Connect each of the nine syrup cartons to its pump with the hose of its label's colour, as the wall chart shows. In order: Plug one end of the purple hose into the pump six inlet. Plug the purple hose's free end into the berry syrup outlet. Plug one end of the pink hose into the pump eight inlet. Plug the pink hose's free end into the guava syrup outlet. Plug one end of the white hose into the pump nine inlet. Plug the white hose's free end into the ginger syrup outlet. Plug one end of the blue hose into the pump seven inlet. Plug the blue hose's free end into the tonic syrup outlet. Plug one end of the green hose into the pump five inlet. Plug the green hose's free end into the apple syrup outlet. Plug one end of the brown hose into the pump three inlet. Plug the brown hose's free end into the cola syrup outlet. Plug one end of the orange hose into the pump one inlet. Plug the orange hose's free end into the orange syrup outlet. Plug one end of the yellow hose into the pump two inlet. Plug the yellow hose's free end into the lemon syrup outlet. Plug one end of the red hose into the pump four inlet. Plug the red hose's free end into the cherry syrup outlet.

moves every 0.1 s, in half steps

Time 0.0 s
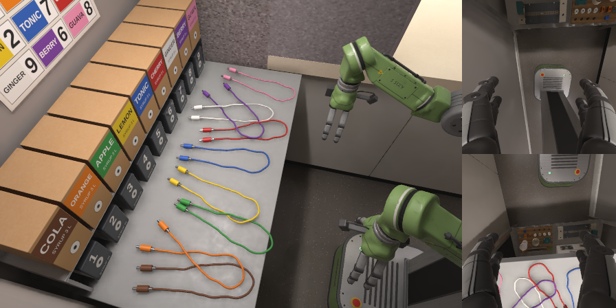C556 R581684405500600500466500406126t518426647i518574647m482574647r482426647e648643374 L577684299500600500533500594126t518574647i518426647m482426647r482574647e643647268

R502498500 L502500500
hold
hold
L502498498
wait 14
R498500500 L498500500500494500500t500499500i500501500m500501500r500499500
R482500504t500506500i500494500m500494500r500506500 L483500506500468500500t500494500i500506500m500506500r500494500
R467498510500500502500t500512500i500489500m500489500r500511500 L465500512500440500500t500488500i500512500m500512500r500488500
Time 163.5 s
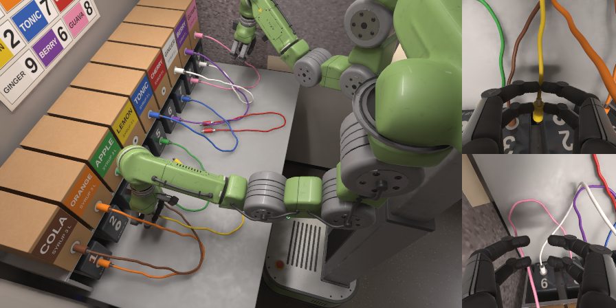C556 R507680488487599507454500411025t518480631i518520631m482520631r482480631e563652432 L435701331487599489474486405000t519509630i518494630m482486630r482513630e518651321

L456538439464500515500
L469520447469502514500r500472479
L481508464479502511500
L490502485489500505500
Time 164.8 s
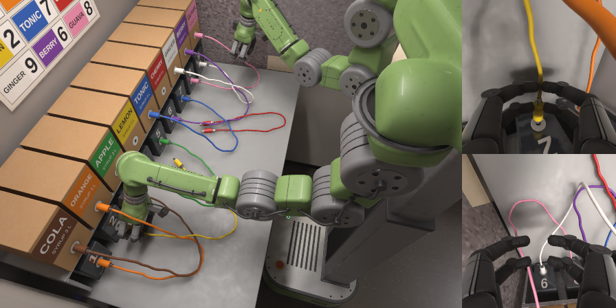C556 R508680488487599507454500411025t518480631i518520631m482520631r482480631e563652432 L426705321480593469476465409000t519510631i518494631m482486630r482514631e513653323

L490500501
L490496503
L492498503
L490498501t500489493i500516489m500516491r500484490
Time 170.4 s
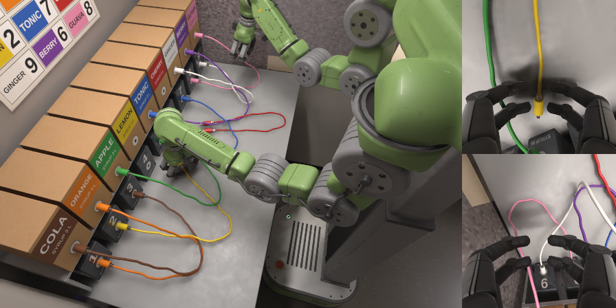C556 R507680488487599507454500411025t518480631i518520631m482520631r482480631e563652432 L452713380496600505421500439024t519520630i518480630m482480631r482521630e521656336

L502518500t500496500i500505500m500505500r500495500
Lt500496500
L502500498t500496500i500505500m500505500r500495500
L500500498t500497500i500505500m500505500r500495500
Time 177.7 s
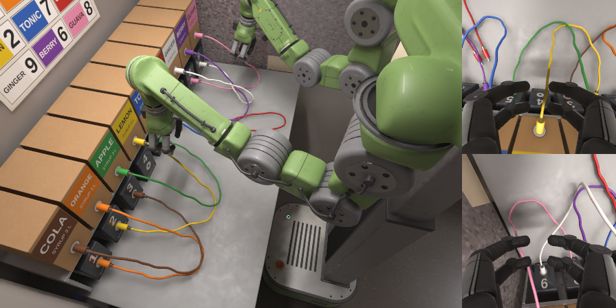C556 R508680488487599507454500411025t518480631i518520631m482520631r482480631e563652432 L452664373496600503479502402026t519521631i518479631m482479631r482521631e519633336

L572532564502490500500
L564534575504492500500
L558534577504492500500
L558534577504492500500
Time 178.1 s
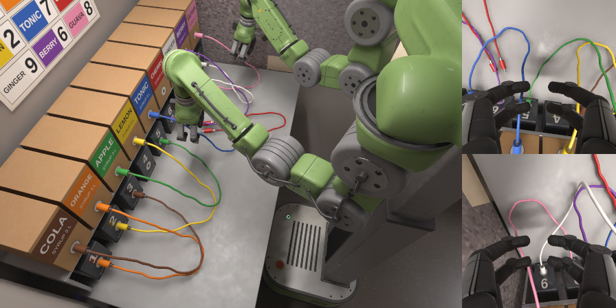C556 R507680488487599507454500411025t518480631i518520631m482520631r482480631e563652433 L469672389495600505486504401025t519520630i518479631m482480631r482520631e526641340

L558532575504492501500
L558534575504492501500
L556536576504490501500
L553542572504490503500
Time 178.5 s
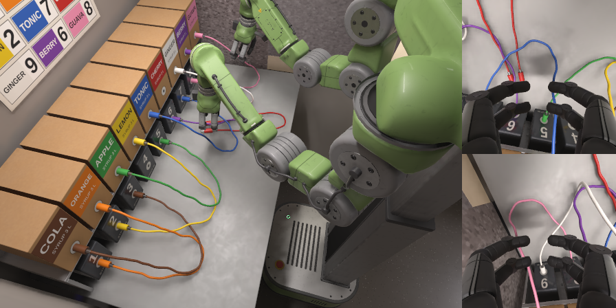C556 R508680488487599507454500411025t518480631i518520631m482520631r482480631e563652432 L481680406493600506493506400025t519520630i518479631m482480631r482520631e530649348

L544558559506492503500
L534574544506492503500
L528582533506492503500
L526580529506492503500
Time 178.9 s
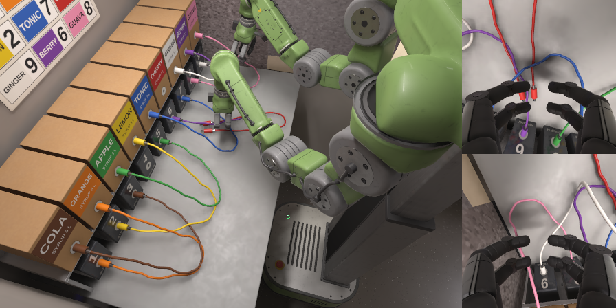C556 R507680488487599507454500411025t518480631i518520631m482520631r482480631e563652432 L489695418490599508499508400025t519520630i518479630m482480631r482520631e534659351

L523564523504494501500
L519542520504496501500
L507522509
L498508502
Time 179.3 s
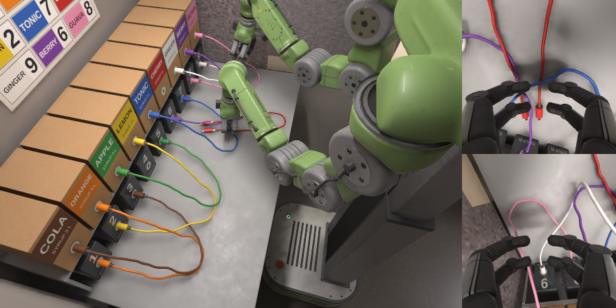C556 R507680488487599507454500411025t518480631i518520631m482520631r482480631e563652432 L492705422489599510503510401025t519520630i518479630m482480631r482520631e536662351

hold
L500500496
hold
hold
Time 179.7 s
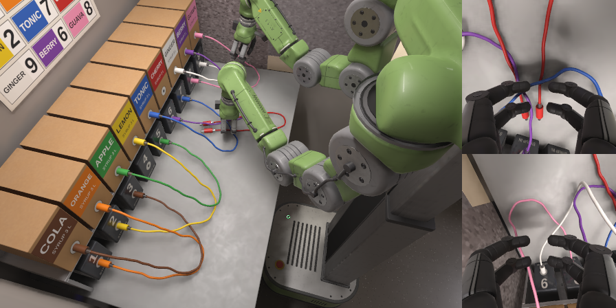C556 R507680488487599507454500411025t518480631i518520631m482520631r482480631e563652432 L492706422489599510503511401025t519520630i518479630m482480631r482520631e536663351

hold
hold
hold
L500498498
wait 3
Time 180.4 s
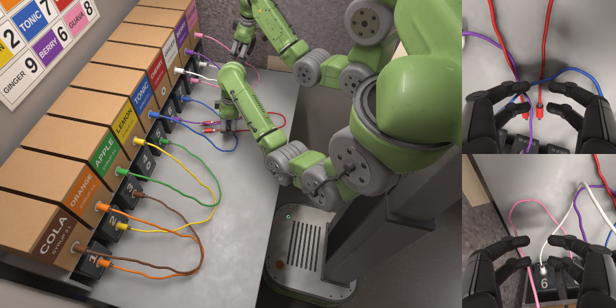C556 R507680488487599507454500411025t518480631i518520631m482520631r482480631e563652432 L491706422489599510503511401025t519520630i518479630m482480631r482520631e536662351

L490502481502498502500
L478506467504496501500
L469512460506498501500
L461516461506498501500
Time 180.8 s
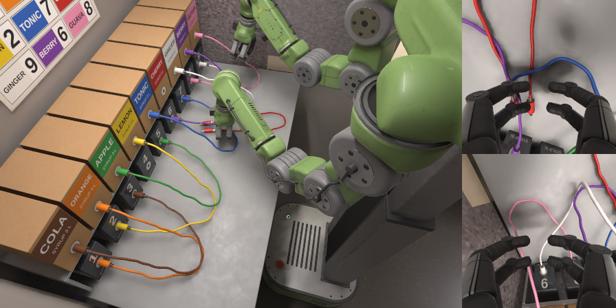C556 R507680488487599507454500411025t518480631i518520631m482520631r482480631e563652432 L486708416488598514504514401025t519520630i518479630m482480631r482520631e536665347

L462520472504498500500
L468520490
L480512517
L493504537
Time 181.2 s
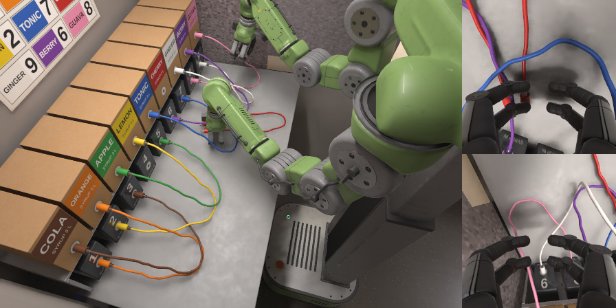C556 R507680488487599507454500411025t518480631i518520631m482520631r482480631e563652432 L480712417489598514505515401025t519520630i518479630m482480631r482520631e533665346

L499496540502500502500
L502496530
L501496512
hold
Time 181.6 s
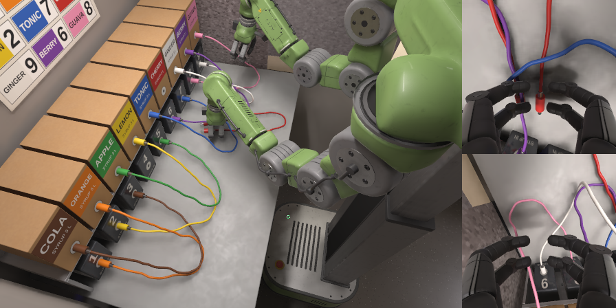C556 R507680488487599507454500411025t518480631i518520631m482520631r482480631e563652432 L480711423488598515505516401025t519520630i518479630m482480631r482520631e532662351

hold
L502498498
L502500500
L502508500
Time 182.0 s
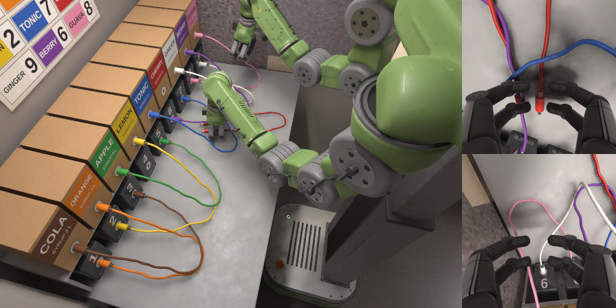C556 R507680488487599507454500411025t518480631i518520631m482520631r482480631e563652432 L480712423488598515505516401025t519520630i518479630m482480631r482520631e532662351

L502516498
L502518498
L502514498t500498500i500503500m500503500r500497500
L501510496t500496500i500505500m500505500r500495500
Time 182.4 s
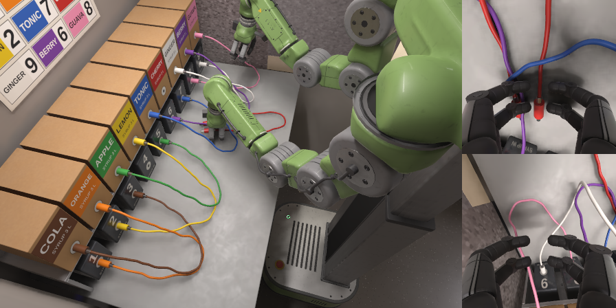C556 R507680488487599507454500411025t518480631i518520631m482520631r482480631e563652432 L480715423488598515505516401024t519520630i518480630m482481631r482519631e532663350

Lt500496500m500505500
L502504498t500497501i500505500m500505500r500495500
Lt500498501i500505500m500505500r500495500
Lt500498501i500505500m500499500r500499500
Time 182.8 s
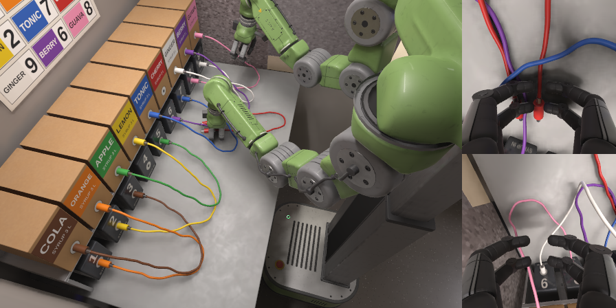C556 R508680488487599507454500411025t518480631i518520631m482520631r482480631e563652432 L480715423488598515505516401012t519515630i518486631m482486631r482515631e532663350

Lt500497501i500505500m500499500r500501500
Lt500497500i500505500
Lt500497501i500505500
Lt500497501i500505500
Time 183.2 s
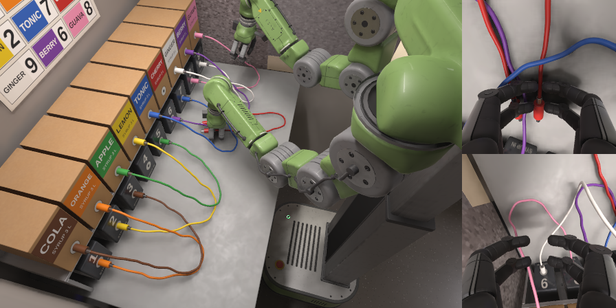C556 R507680488487599507454500411025t518480631i518520631m482520631r482480631e563652432 L480715423488598515505516401004t519511630i518491631m482485631r482516631e532663350

Lt500497501i500505500
Lt500496500i500506500
Lt500496500i500501499
Lt500497497i500507495m500506497r500493497
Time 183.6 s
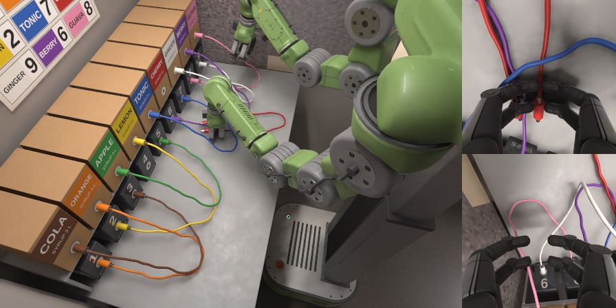C556 R508680488487599507454500411025t518480631i518520631m482520631r482480631e563652432 L480715423488598515505516401002t519510631i518492632m482485631r482516631e532663350

Lt500489492i500518487m500518490r500482490
L502502498t500483487i500527478m500526482r500473481
L505488495t500482486i500528476m500528480r500472479
L509474491
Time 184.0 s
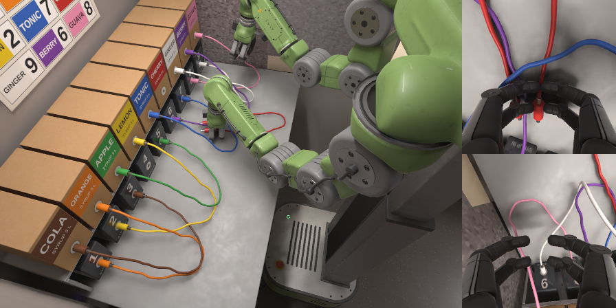C556 R507680488487599507454500411025t518480631i518520631m482520631r482480631e563652432 L480715422488598515505516401000t519509630i518494630m482486630r482514630e532663350

L512474486t500483487i500526478m500527481r500473481
L516484484t500486491i500522484m500522486r500478486
L513494488t500489493i500518488m500518489r500482489
Lt500492495i500514491m500514492r500486492
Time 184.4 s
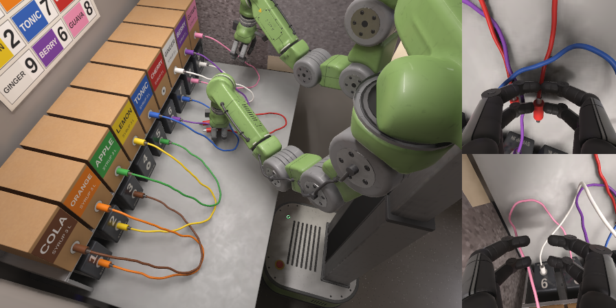C556 R508680488487599507454500411025t518480631i518520631m482520631r482480631e563652432 L482711420488598515505516401000t519509630i518494630m482486630r482514630e534664348

hold
hold
L502464498
L503428496500502500500
